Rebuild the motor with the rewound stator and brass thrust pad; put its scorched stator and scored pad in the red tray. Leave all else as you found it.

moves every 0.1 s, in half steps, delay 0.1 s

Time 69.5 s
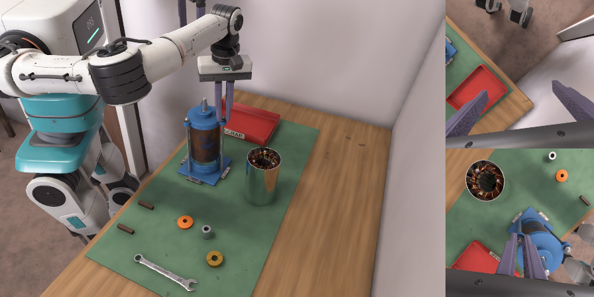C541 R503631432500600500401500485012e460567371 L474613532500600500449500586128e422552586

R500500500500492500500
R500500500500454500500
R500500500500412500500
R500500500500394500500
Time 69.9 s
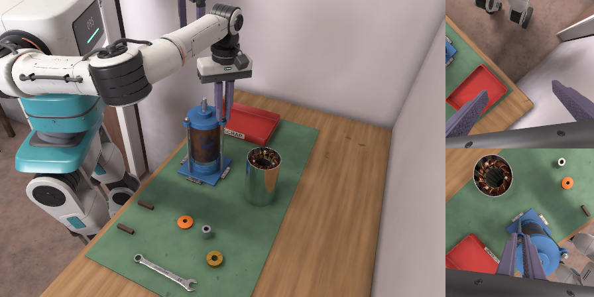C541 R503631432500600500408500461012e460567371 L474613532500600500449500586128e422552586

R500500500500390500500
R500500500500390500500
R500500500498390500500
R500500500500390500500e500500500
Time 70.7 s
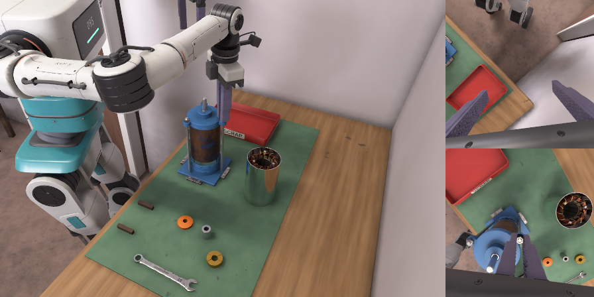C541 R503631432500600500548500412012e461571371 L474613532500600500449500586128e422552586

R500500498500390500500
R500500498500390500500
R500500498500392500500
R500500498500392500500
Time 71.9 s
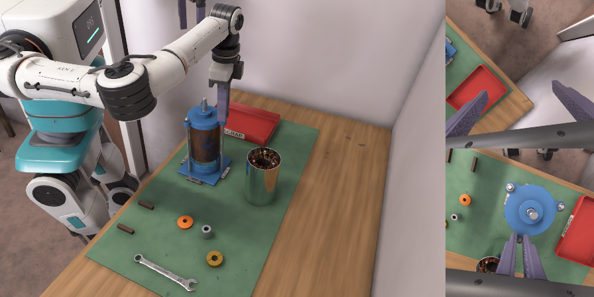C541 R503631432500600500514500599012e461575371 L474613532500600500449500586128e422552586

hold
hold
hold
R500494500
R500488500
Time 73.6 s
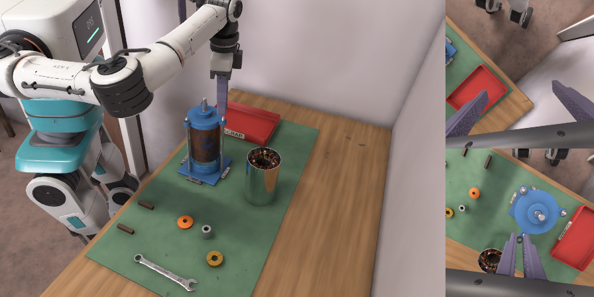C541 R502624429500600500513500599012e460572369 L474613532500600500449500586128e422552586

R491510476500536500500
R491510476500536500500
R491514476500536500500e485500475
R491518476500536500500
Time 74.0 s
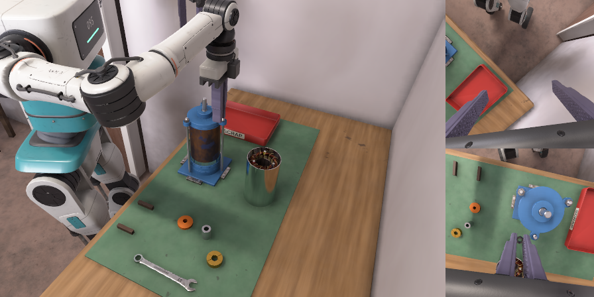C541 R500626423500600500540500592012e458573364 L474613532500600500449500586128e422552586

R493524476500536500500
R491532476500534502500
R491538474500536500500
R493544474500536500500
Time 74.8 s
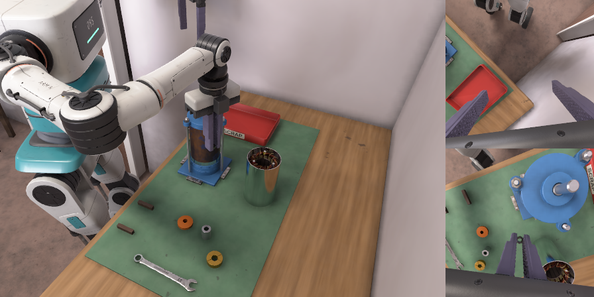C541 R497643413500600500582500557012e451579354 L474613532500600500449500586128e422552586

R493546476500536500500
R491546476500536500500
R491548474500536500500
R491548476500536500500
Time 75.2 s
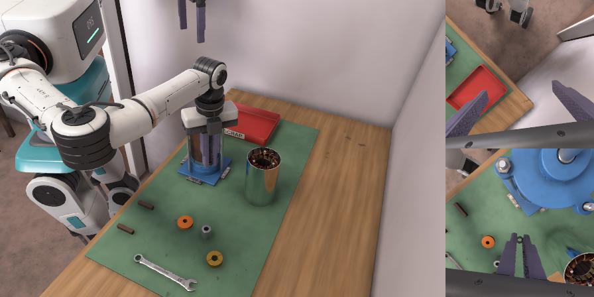C541 R495653407500600500595500531012e448584350 L474613532500600500449500586128e422552586

R493546476500536500500
R493546476500536500500
R491548474500536500500e483508485
R491548476500534498500e483512487
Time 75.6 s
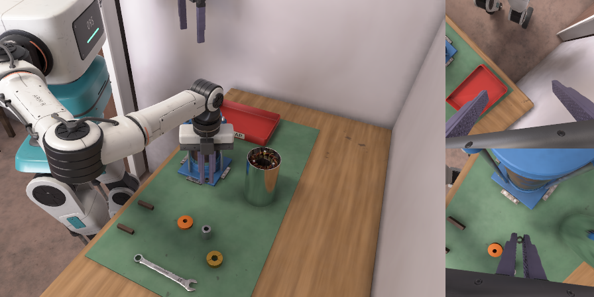C541 R493664402500600500600500504012e444588346 L474613532500600500449500586128e422552586

R493546476500534498500e485514489
R493548476500536500500e485514489
R493550476500534500500e486522491
R493550480500530500500e490520494
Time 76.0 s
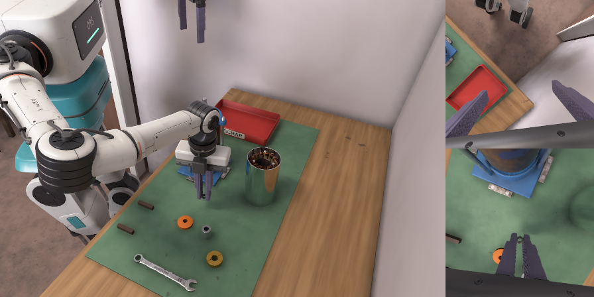C541 R491675396500600500597500477012e441591343 L474613532500600500449500586128e422552586

R495546488500520500500
R498536494500508500514
R500518498
hold
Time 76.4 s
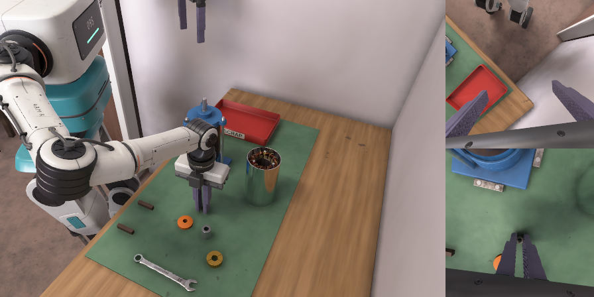C541 R490684394500600500594500465012e440595343 L474613532500600500449500586128e422552586

hold
hold
R500500500
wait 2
R500478502500502500500
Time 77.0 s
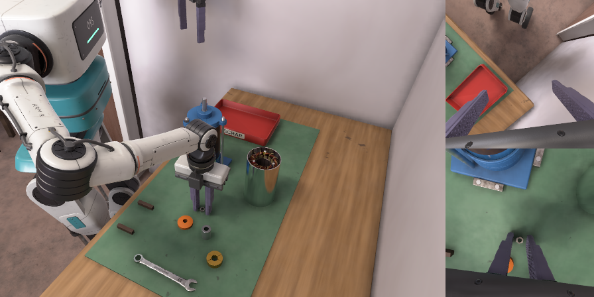C541 R490684394500600500594500465026e440595343 L474613532500600500449500586128e422552586

R500452508500506500500
R499430520500516500500
R499416530500528500500
R500408538500532500500
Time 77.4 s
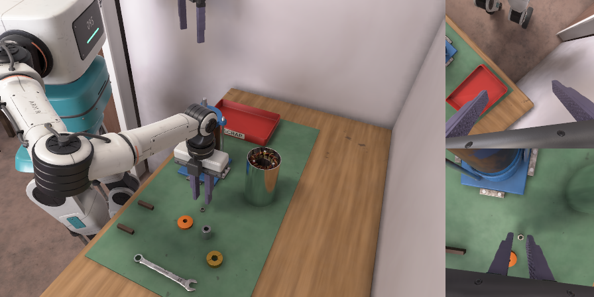C541 R490672397500600500590500457026e440592343 L474613532500600500449500586128e422552586

R500406538500534500500
R500408540500534500500
R498408540500534502500e525460523 Le500500500
R498408540500534502500
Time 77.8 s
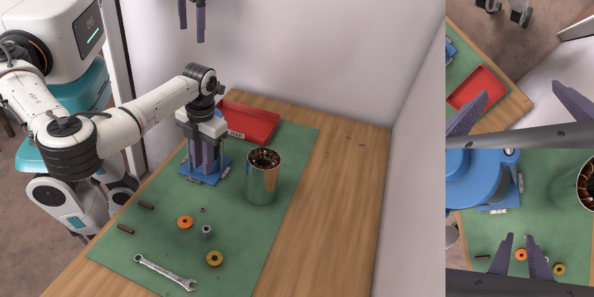C541 R490651406501600500576499435026e443585345 L474613532500600500449500586128e422552586

R500408538500534500500
R500414538500536500500
R500422540500536502500
R500432542500536502500
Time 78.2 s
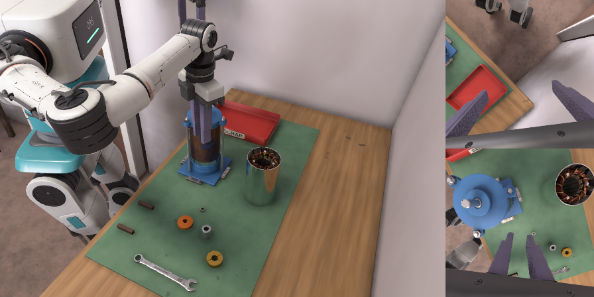C541 R490631414501600500556500417026e449576351 L474613532500600500449500586128e422552586

R500442540500536500500
R500454540500534500500
R500464540500534500500
R500474540500536500500
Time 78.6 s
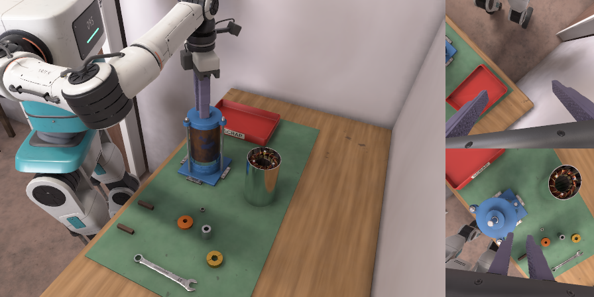C541 R490619423500600500532500405026e454570359 L474613532500600500449500586128e422552586

R500484540500536500500
R498492540500536500500
R500496540500536500500e511484528
R500500540500536500500e511484530
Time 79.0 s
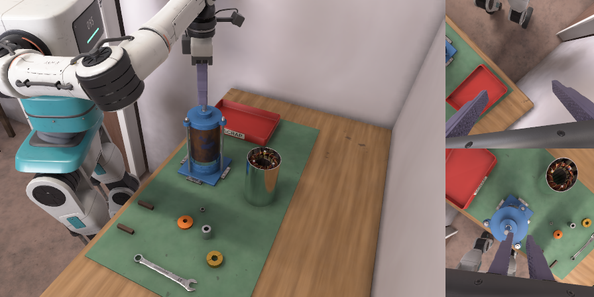C541 R489616432500600499504499400026e457566366 L474613532500600500449500586128e422552586

R500500540500534500500
R500500540502534498500
R500500540502536498500
R500502540500536500500
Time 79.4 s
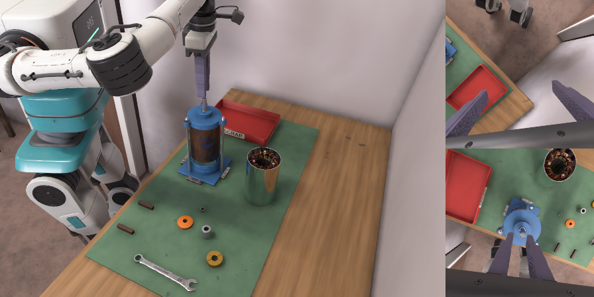C541 R489616441500600500477500403026e460563373 L474613532500600500449500586128e422552586

R500504540500536500500
R500512540500534500500
R500522536500532500500
R499536526500522500500
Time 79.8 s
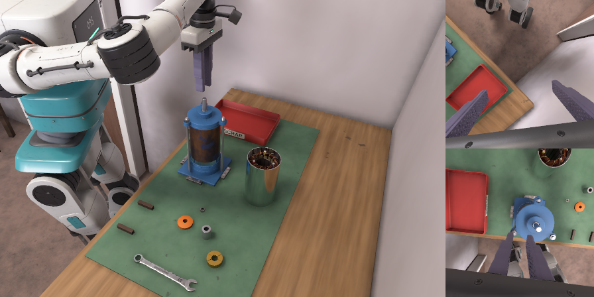C541 R489618450500600499452499412026e462562380 L474613532500600500449500586128e422552586

R501540514502512500500
R500526506
hold
hold
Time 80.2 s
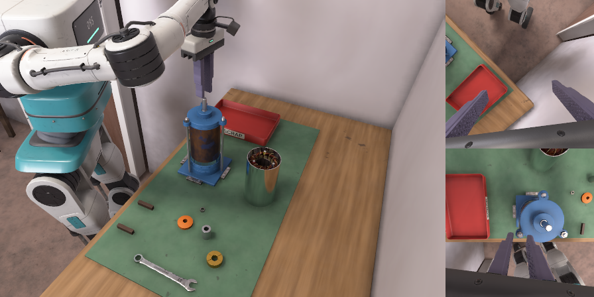C541 R489624453500600500445500417026e464565383 L474613532500600500449500586128e422552586

hold
R500518498500502500497
R500536498500504500500
R500538498500504500500
R498530500
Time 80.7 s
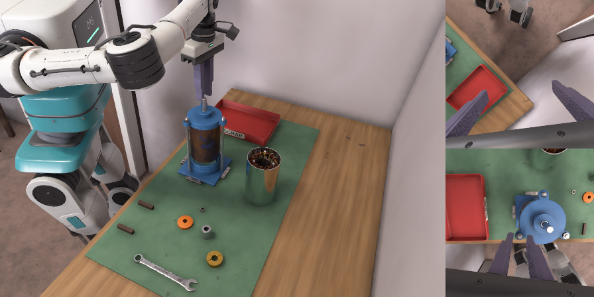C541 R489628453500600500443500418026e464567382 L474613532500600500449500586128e422552586

R500516500
R500504500
hold
R500500500500500500477
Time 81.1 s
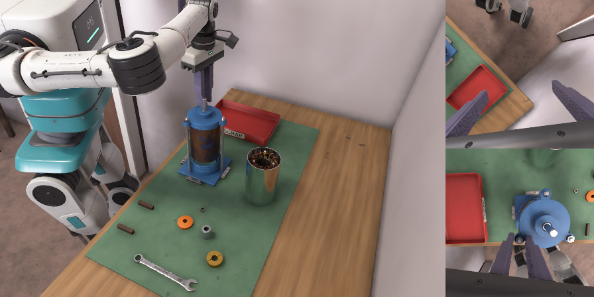C541 R489632453500600500443500418023e464569382 L474613532500600500449500586128e422552586

hold
hold
hold
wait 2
R498500500500454500500
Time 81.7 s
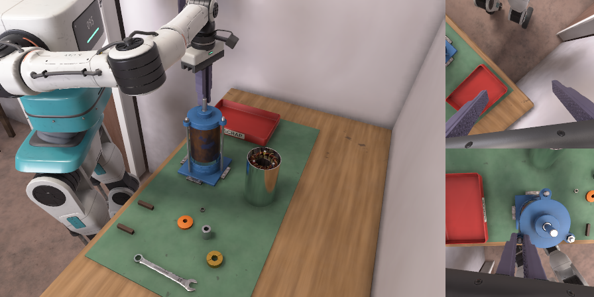C541 R489632453500600500443500418012e464569382 L474613532500600500449500586128e422552586

R500500500500406500500
R498500500500392500500
R498500500500390500500
R498500498500390500500
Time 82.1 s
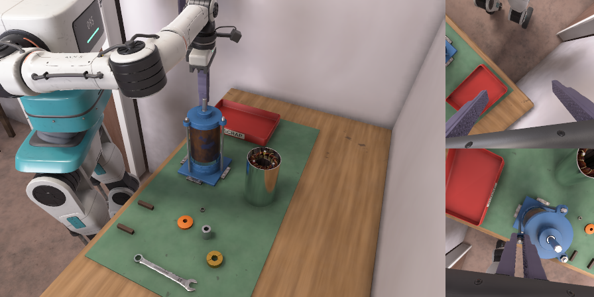C541 R489632453500600500494500400012e465570382 L474613532500600500449500586128e422552586

R498500498500390500500
R498500498498390500500
R500500498498390500500
R500500498500390500500
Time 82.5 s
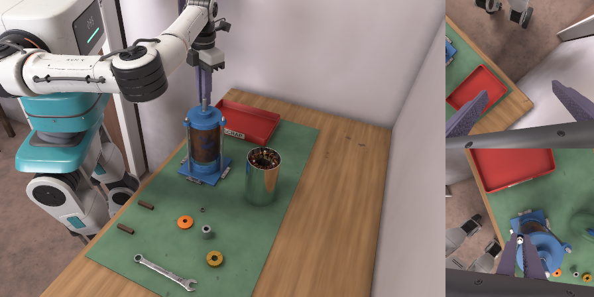C541 R489632453501600500571500429012e465572382 L474613533500600500449500586128e422552586

R500500498500390500500
R500500498498390500500e500498502
R500500498498390500500
R500500498498390500500
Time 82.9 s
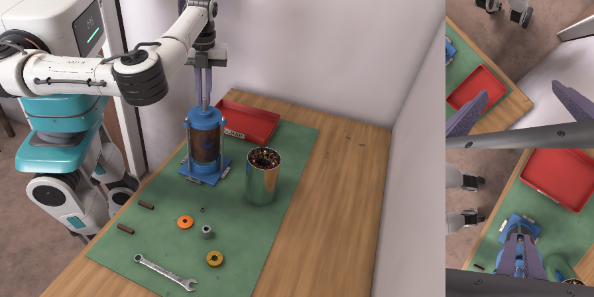C541 R489632453501600500600499505012e465574382 L474613532500600500449500586128e422552586

R500500498498390500500
R500500498498390500500
R500500498498390500500
R500500498498390500500
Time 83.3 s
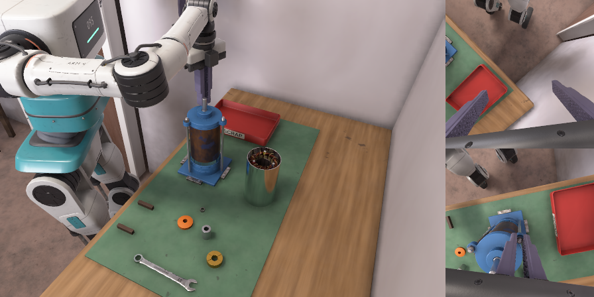C541 R489632453500600500563500578012e465575382 L474613533500600500449500586128e422552586

R502500498498392500500
R502500498498392500500
R502500498500390500500
R502500498500390500500
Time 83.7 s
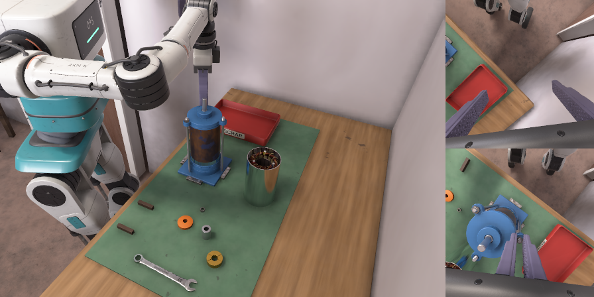C541 R489632453500600500485500599012e465577382 L474613532500600500449500586128e422552586

R500500500498398500510
R500500500498436500500
R500500500500478500500
hold
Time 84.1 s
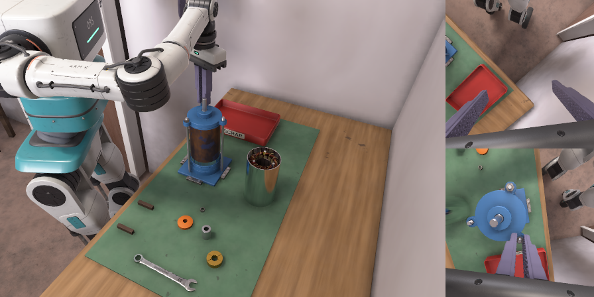C541 R489632453500600500425500567013e466578383 L474613532500600500449500586128e422552586

R500500500500508498500
R500500500500544498500
R500500500500584500500
R500500500500602500500
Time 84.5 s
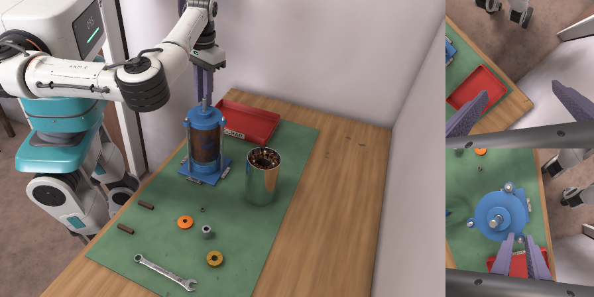C541 R489632453501600500435501576022e466577382 L474613532500600500449500586128e422552586

R500500500500606500500e498486498
R500500500500606500500
R500500500500606500500
R500500502502606500500
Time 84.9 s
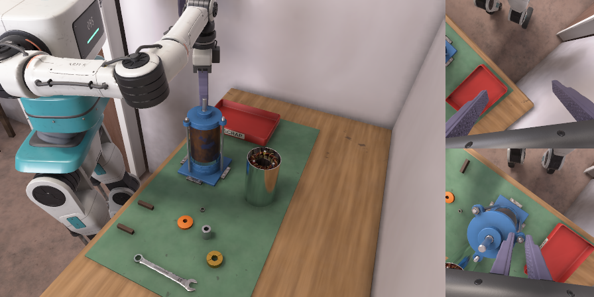C541 R489632452500600499508501600022e465575382 L474613532500600500449500586128e422552586

R500500500502606500500
R500500500500606500500
R500500500500606500500
R500500500500604500500
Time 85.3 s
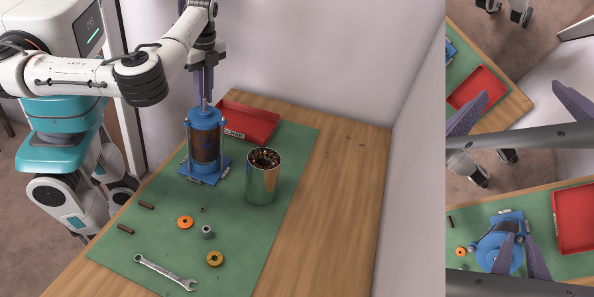C541 R489632453500600500578500563022e465575382 L474613532500600500449500586128e422552586

R500500500500604500500
R500500500500606500500
R500500500500606500500
R500500500500606498500
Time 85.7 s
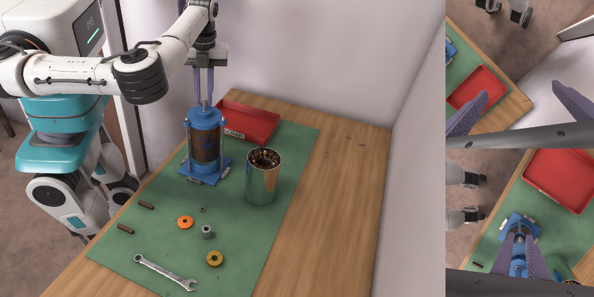C541 R489632453500600500599500488022e465573382 L474613532500600500449500586128e422552586

R500500500500606498500
R500500500500606500500
R500500500502606500500
R500500500500606500500
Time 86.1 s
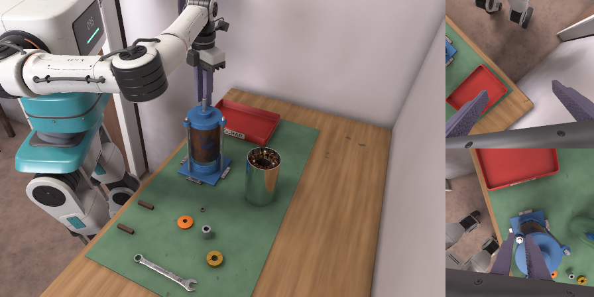C541 R489632453500600500560500420022e465572382 L474613532500600500449500586128e422552586

R500498500500604500500e498484500
R500500500500604500500
R500500500500606500500
R500500500500606500500
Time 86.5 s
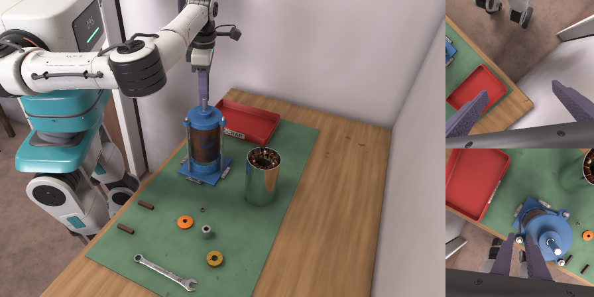C541 R489632453500600500484500401022e464569382 L474613532500600500449500586128e422552586

R500500500500606500500
R500500500500606500500
R500500500500598500500
R500500500500560500500
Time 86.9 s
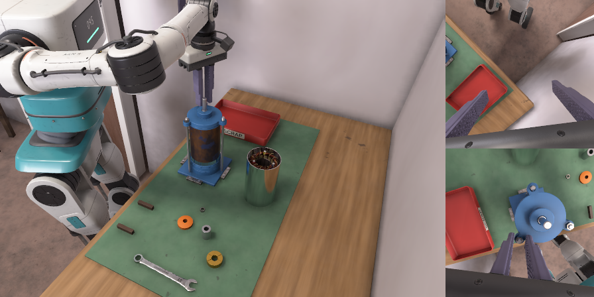C541 R489632453500600500418500443022e464568382 L474613532500600500449500586128e422552586

R500500500500520500500
hold
R500500500500500500478
hold
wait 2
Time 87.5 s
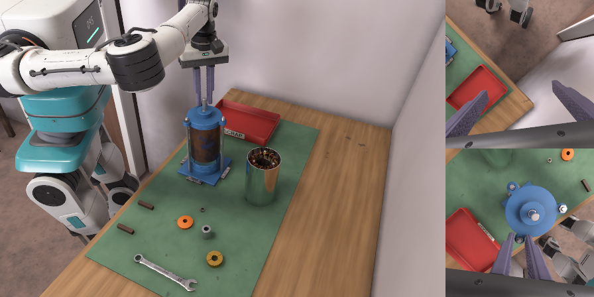C541 R489632453500600500405500467022e464567382 L474613532500600500449500586128e422552586

hold
hold
R500500500500492500500
R500500500500454500500
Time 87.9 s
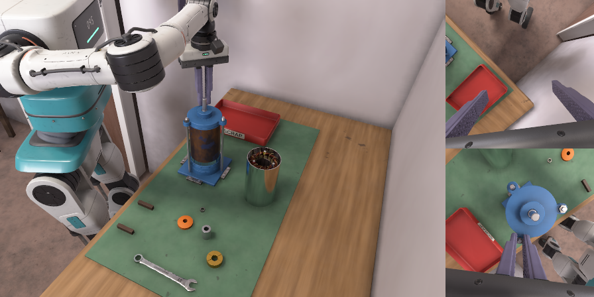C541 R489632453500600500405500467012e464567382 L474613532500600500449500586128e422552586

R500500500500412500500
R500500500500394500500
R500500500500390500500
R498500500500390500500
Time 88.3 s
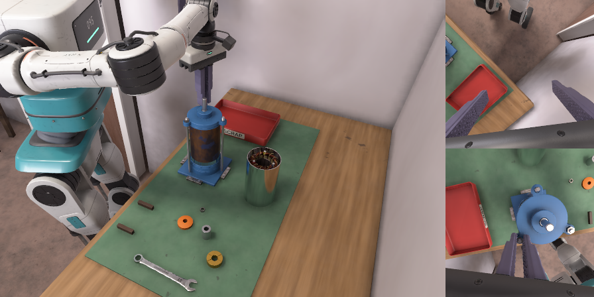C541 R489632453500600500437500422012e464569382 L474613532500600500449500586128e422552586

R498500500500390500500
R498500500500390500500
R498500498500390500500e500502500
R498500498500390500500
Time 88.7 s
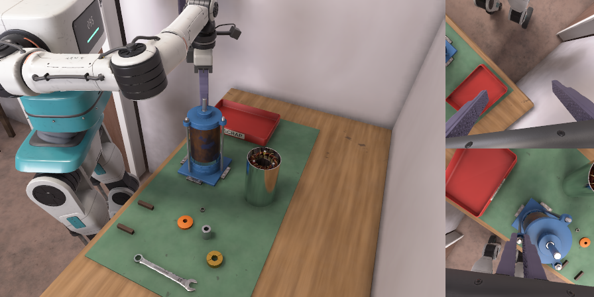C541 R489632453500600500515500401012e465571382 L474613533500600500449500586128e422552586

R498500498498390500500
R498500498498390500500
R500500498500390500500
R500500498500390500500
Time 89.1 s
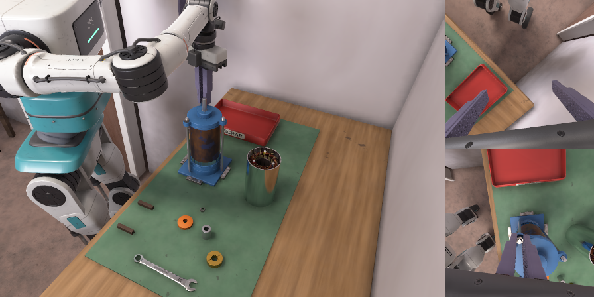C541 R489632453500600500584500445012e465572382 L474613533500600500449500586128e422552586

R500500498500392500500
R500500498500390500500
R500500498498390500500
R500500498498390500500
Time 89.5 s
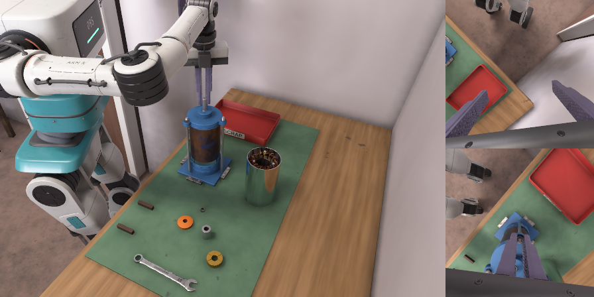C541 R489632453500600500597500526012e465574382 L474613533500600500449500586128e422552586

R500500498500390500500
R500500498500390500500
R502500498500390500500
R502500498500390500500
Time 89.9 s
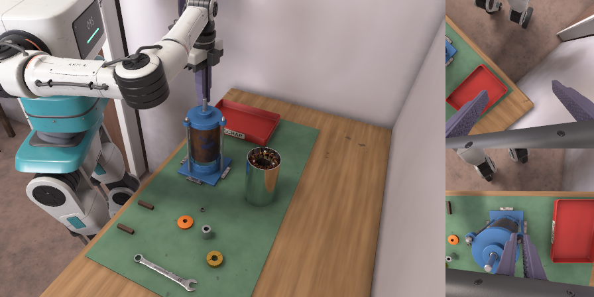C541 R489632453500600500545500589012e465576382 L474613533500600500449500586128e422552586

R502500498500392500500e500498500
R502500498500392500500
R502500500500398498510
R502500500500436498500
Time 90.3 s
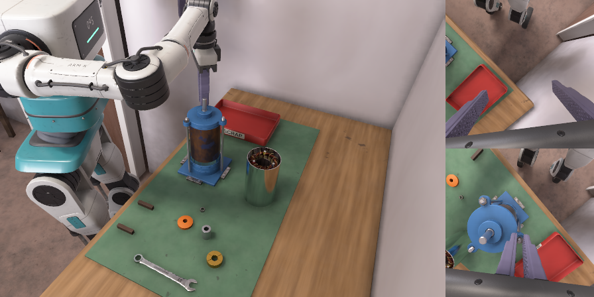C541 R489632453500600500465500594012e465577382 L474613532500600500449500586128e422552586

R502500500500478500500
hold
R500500500
hold
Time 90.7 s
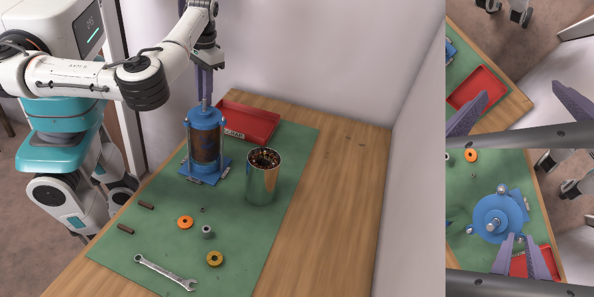C541 R489632453500600500440500580022e466577382 L474613532500600500449500586128e422552586

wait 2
R500500500500544500500
R500500500500588500500
R500500500500604500500
R500500500500606500500
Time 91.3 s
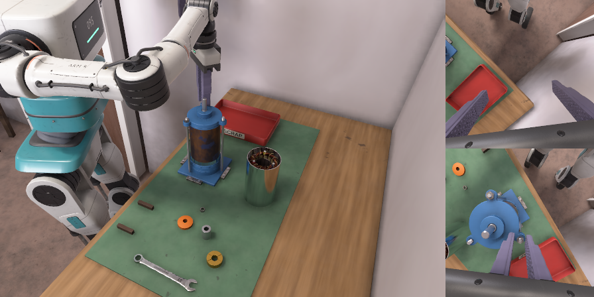C541 R489632453500600500469500595022e465577382 L474613532500600500449500586128e422552586

R500500500500606500500
R500500500500606500500
R500500500500606500500
R498500500500606500500
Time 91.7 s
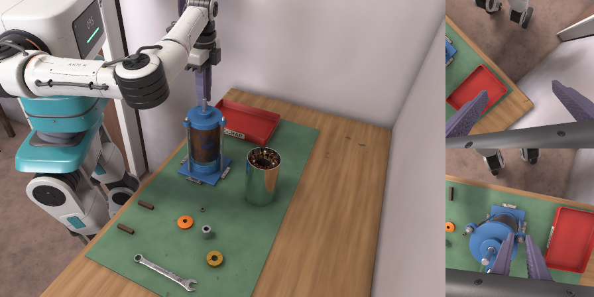C541 R489632453500600500547500588022e465576382 L474613532500600500449500586128e422552586

R498500500500606500500e498488498
R500500500500606500500
R502500500500606500500
R500500500500604500500
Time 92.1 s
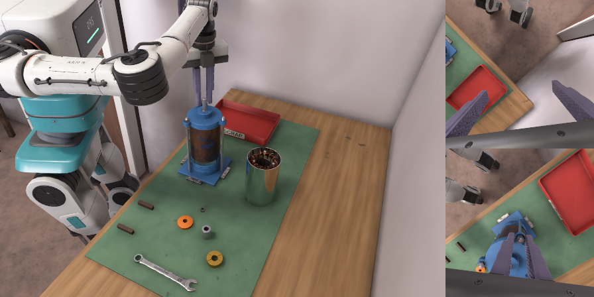C541 R489632453500600499596500527022e465574382 L474613532500600500449500586128e422552586

R500500500502604500500
R500500502502606498500
R500500500500606500500
R500500500500606500500
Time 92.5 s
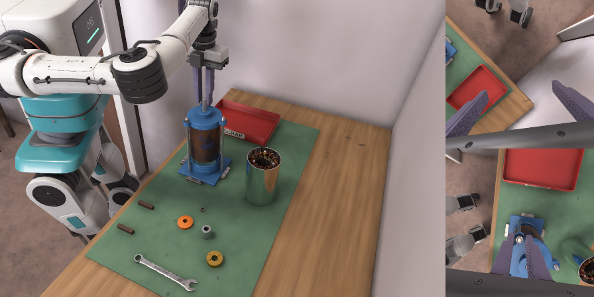C541 R489632453500600500586500449022e465573382 L474613532500600500449500586128e422552586

R500500500500606500500
R500500500500606500500
R500500500500606500500e498484502
R500500500500604500500
